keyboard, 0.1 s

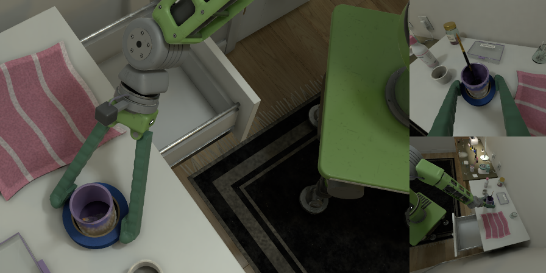R -112 928 242, -31 72 -62, -90 0 44, 111. Camera 1755, 7 92 39, 100 -8 0

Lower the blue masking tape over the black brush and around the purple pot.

> z21
